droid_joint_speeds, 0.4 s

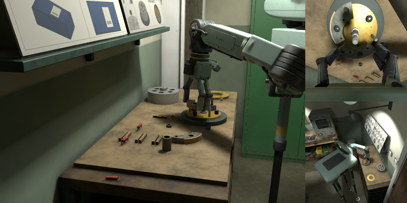R joints -59 104 62 134 66 99 91, 539 -62 934, 10 2 -99, -14 99 0, 97. Torso joints 583. Camera 995 932 1244, -28 -92 -27, -95 30 -1

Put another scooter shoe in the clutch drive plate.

[-0.01, -0.05, 0.12, 0.07, 0.11, -0.07, -0.02, 0.27, 0.000]
